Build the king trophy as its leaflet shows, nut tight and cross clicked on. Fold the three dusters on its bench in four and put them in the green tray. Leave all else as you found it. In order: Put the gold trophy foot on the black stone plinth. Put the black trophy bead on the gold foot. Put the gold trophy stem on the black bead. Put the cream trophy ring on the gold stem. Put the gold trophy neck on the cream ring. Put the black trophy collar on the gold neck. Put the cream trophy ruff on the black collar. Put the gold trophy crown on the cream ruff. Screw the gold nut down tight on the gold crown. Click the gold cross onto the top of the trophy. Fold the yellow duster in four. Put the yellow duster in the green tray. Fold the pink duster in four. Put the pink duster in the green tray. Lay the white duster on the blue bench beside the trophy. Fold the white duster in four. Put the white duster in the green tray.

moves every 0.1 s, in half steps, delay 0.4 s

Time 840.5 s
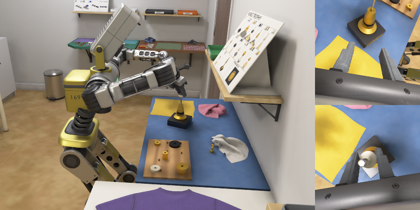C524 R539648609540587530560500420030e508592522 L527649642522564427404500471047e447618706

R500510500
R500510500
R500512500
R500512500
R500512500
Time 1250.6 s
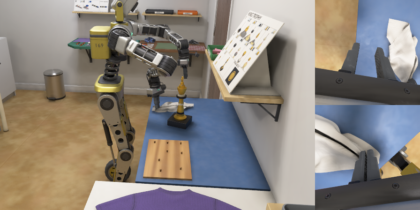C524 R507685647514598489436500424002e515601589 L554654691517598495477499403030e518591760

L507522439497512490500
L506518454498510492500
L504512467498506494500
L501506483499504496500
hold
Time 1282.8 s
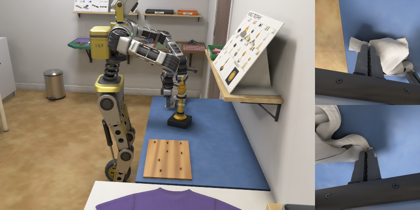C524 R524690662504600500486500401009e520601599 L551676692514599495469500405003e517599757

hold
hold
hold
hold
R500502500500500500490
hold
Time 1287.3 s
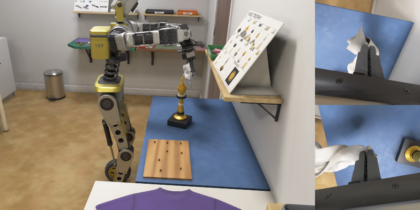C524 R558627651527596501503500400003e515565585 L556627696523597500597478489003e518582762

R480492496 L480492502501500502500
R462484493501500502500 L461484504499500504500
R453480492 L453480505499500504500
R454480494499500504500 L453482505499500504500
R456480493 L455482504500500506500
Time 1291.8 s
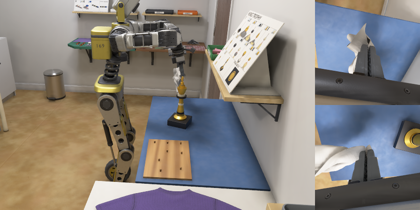C524 R542620650525597501503500400003e512562580 L540620696518598500598482489003e516575767

L497500499
hold
hold
hold
R500500500
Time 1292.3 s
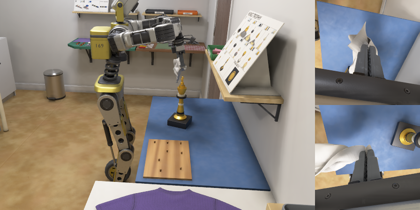C524 R541618650524597500503500400003e511560580 L540618696518598500598483489003e516573766

L503500501
R502502499 L503502501
hold
hold
hold
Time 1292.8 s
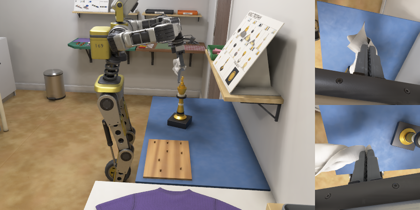C524 R541618650524597500503500400003e511560580 L540618696518598500598483489003e516573766

hold
hold
hold
hold
hold
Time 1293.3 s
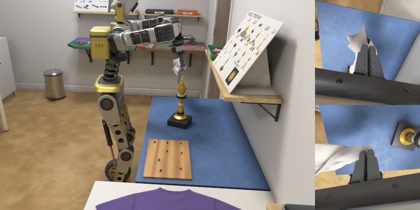C524 R542618650524597500503500400003e511560580 L540619696517598500598483489003e516573766

hold
hold
R501500502504500499500 L500500500499508498500
R501500502508500499500 L500500500499516496500
R498500501511500501500 L500500500500524494500
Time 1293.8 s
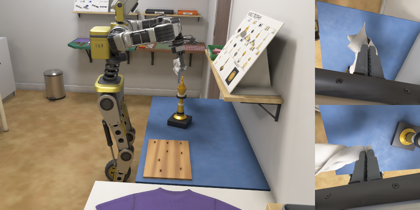C524 R542618650524597500503500400003e511560580 L540619696517598500598483489003e516573766

R498500501513500500500 L501500497500530494500
R500500500515500499500 L502500499500534494500
R500500500515500499500 L500500500500534494500e491500518
R500500500515500499500 L500500500498534492500
R501500502515500499500 L500500500498534492500
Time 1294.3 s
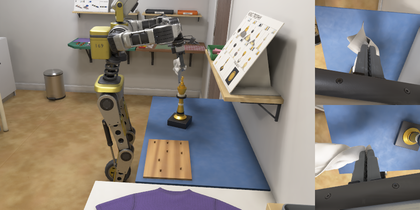C524 R541618650524597508503507400003e509562576 L540619696521598497594479473003e515573768

R501502502515500499500 L500500500499534492500
R500500500515500499500 L502500499499532492500
R500500500515500499500 L499500498500532494500
R500500500515500499500 L499500498500534494500
R500500500515500499500 L500500500498534492500
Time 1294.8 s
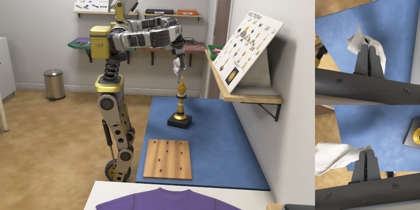C524 R542619650525594522503522402003e505565570 L540619696526596487576472442003e512574773

R500500500515500499500 L500500500498534492500
R500500500515500499500 L500500500499534492500
R500500500515500499500 L499500498500532494500
R500500500513500500500 L499500498500530494500
R500498500510502499500 L498500501500526494500
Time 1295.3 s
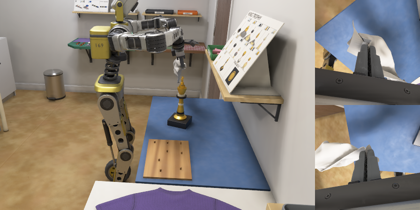C524 R542618650525590535503535406003e500569565 L540619696527594478552467422003e509576777

R501498502508500499500 L498500501499520496500e490496514
R500500500506500500500 L498500501499514498500
L500500500499508498500
hold
hold
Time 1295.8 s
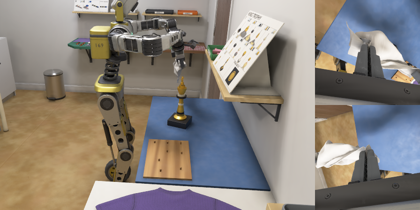C524 R542618650526586543503544410003e496572561 L540619696526592472531464412003e507577780

hold
hold
L500498500
hold
hold
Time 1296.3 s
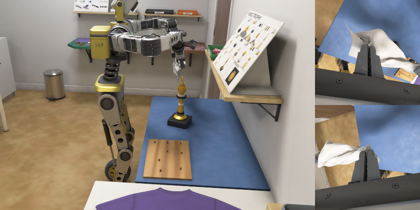C524 R541618650526586544503545411003e496572561 L540619696525592470528464411003e506577781

hold
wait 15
R501496502498500501500 L499502498503506497500
R501492504496500499500 L501506496508512491500
R502488506492500501500 L502510493510518486500
R504486505490500501500 L504512492513522481500
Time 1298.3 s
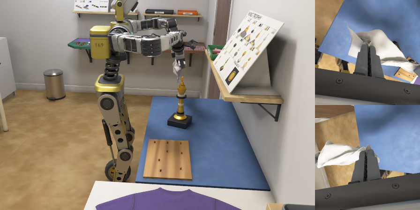C524 R542618650526586544503545411003e496572561 L540618696525592470528464411003e506577781

R504484505488500502500 L504512492515524481500
R502484506488500502500 L503512491515524481500
R502484506488498502500 L503512491513524481500
R504484505490498501500 L504512492513524481500
R504484505490500501500 L504512492513526481500
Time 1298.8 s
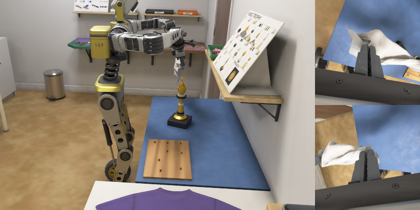C524 R542616651525589538503539408003e500568565 L541621694532591474510470405003e508577778

R502484506487500500500 L503514489512526479500
R502484506487500500500e514474525 L505514488510526480500
R504484505488500502500 L505514488509526482500
R504484505488500502500 L503514489507526483500
R504484505488500502500 L505514488505528482500
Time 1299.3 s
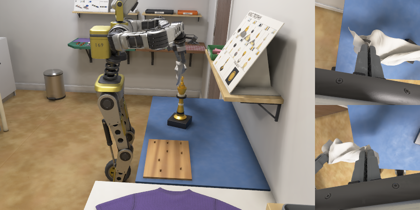C524 R543611653524593527503527404003e505564570 L542624691544587477480484403003e510578776

R502484506488500502500 L505514488503528482500e493504511
R504484505488500502500 L503516489501530483500
R504484505487498500500 L504518486498530486500
R504484505487498500500 L504518486496530487500
R503484503490500501500 L504518486494530487500
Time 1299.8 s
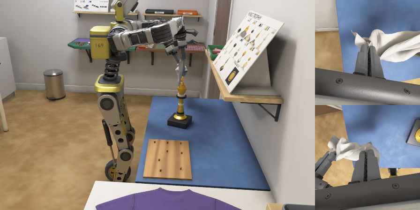C524 R544607654523596518503518402003e508558577 L543628688551581471457494410003e510580777

R503482503490500501500 L502518487492530490500
R503484503489500499500 L503520489493528492500
R503486503489500499500 L501518491493524492500
R503486501492502501500 L500516494496518495500
R503490501494500500500 L501510496497514497525
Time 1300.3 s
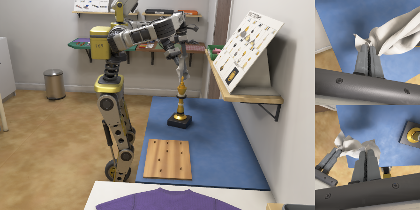C524 R544603656521597508503507400003e511554583 L544632684551572453433499426003e506585781

R502494499 L500508500
hold
L500500500500500500500
L500500500500502500503
L498506507497508499500
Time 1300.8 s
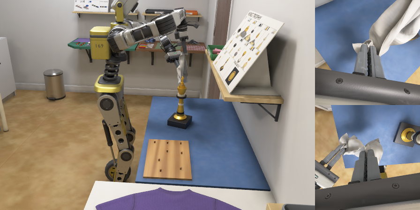C524 R545600657521598500504500400003e512551588 L544636682545567440420500440028e503587784

L496512514492514496505e480492521
L492520521488522495500
L491522524485528494505
L490518522487524494500
L493514517490518495500
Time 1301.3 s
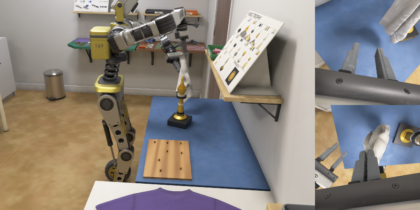C524 R545600657521598501504500400003e512551587 L544637683542565436417499445036e501586786

L490514508491518497500
L498512513491516497504e539402458
L504510524492514494500e528424464
L498514526492518494500e513470481
L490516520492518496500e503500497
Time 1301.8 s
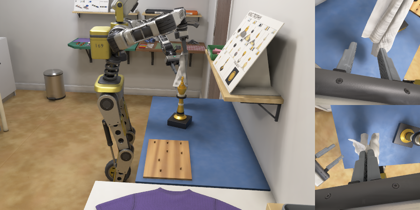C524 R545600657521598500504500400003e512551587 L541642688531556423408498462041e499577788

L492512515493516498500e501508502
L494510508
hold
L500500500500502500500
L500500500
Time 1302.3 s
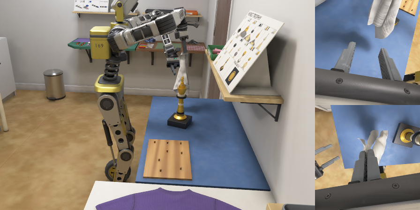C524 R545600657521598501504500400003e512551587 L540645693521548415403500477045e502568784

L500500500500500500500
hold
hold
hold
hold
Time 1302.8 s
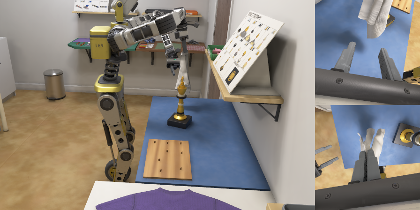C524 R545600657521598501504500400003e512551587 L540646694518547413402500480045e503568784

hold
hold
hold
hold
hold
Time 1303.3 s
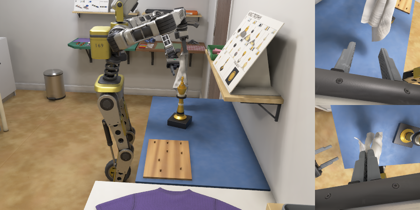C524 R545600657521598501504500400003e512551587 L540646694518547413402500480045e503568784

hold
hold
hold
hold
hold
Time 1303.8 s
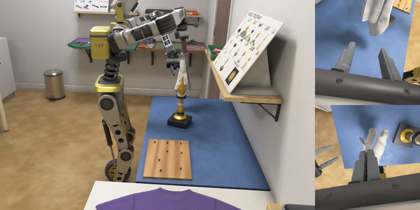C524 R545600657521598501504500400003e512551587 L540646694518547413402500480045e503568784

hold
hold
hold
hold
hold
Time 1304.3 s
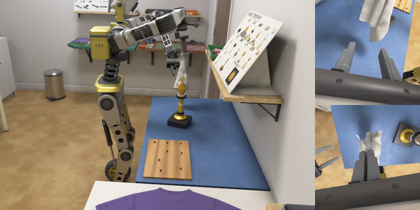C524 R545600657521598501504500400003e512551587 L540646694518547413402500480045e503568784

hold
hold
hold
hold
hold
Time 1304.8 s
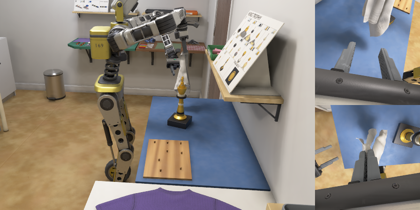C524 R545600657521598501504500400003e512551587 L540646694518547413402500480045e503568784

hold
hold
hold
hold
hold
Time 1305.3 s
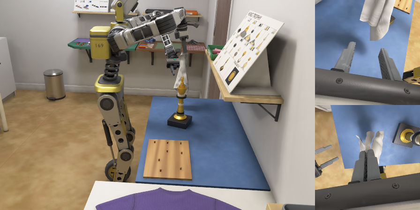C524 R545600657521598501504500400003e512551587 L540646694518547413402500480045e503568784

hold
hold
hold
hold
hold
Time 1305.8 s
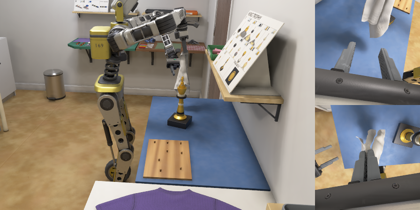C524 R545600657521598501504500400003e512551587 L540646694518547413402500480045e503568784

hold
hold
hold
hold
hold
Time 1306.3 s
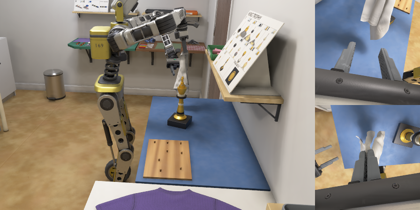C524 R545600657521598501504500400003e512551587 L540646694518547413402500480045e503568784

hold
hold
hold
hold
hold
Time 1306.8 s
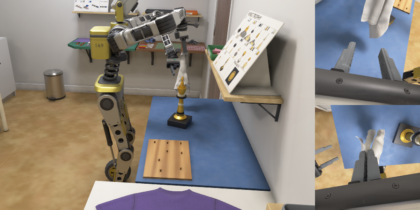C524 R545600657521598501504500400003e512551587 L540646694518547413402500480045e503568784

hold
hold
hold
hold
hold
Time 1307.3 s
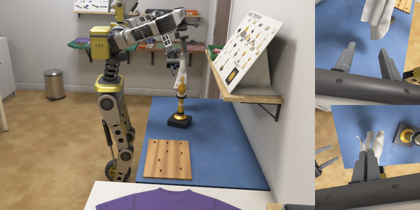C524 R545600657521598501504500400003e512551587 L540646694518547413402500480045e503568784

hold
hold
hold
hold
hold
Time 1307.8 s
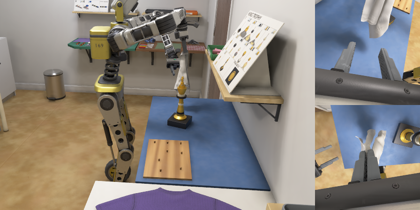C524 R545600657521598501504500400003e512551587 L540646694518547413402500480045e503568784

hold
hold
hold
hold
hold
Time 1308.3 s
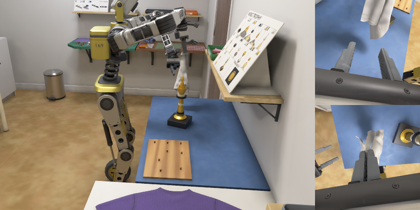C524 R545600657521598501504500400003e512551587 L540646694518547413402500480045e503568784

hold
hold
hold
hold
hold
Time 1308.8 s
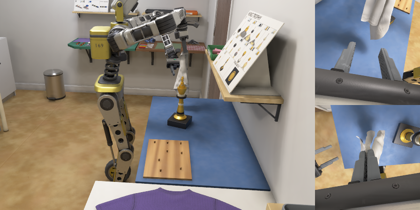C524 R545600657521598501504500400003e512551587 L540646694518547413402500480045e503568784

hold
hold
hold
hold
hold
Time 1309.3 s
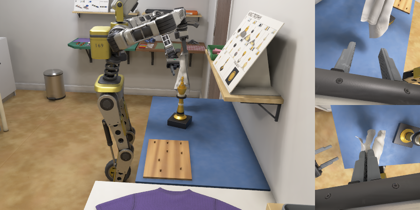C524 R545600657521598501504500400003e512551587 L540646694518547413402500480045e503568784

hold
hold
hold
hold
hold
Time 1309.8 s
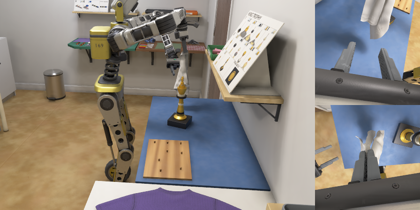C524 R545600657521598501504500400003e512551587 L540646694518547413402500480045e503568784

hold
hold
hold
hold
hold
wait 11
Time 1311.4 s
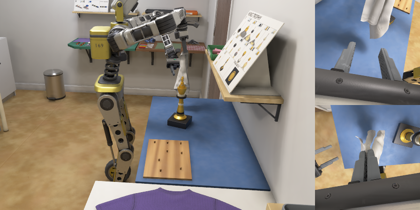C524 R545600657521598501504500400003e512551587 L540646694518547413402500480045e503568784

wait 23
L506500492498508501500
L513502481494516500500
L520502472490524501500e538508456
L524504469488530502497
L525502467487532500500
L526502464487532500500
L526502464487532500500
